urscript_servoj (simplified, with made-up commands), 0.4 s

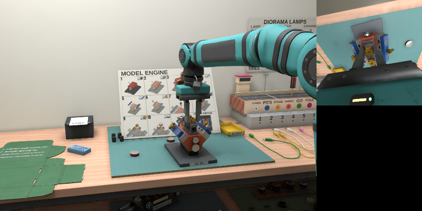R joints -31 5 92 0 83 7, 618 330 160, 0 0 -100, -40 92 0, 29. Camera -433 289 473, 96 15 -24, 15 -99 -1
servoj([-0.5354, 0.0836, 1.6097, -0.0016, 1.4459, 0.1217])
rq_move(187)

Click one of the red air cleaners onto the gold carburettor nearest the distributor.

servoj([-0.5352, 0.0913, 1.5496, -0.0014, 1.4985, 0.1214])
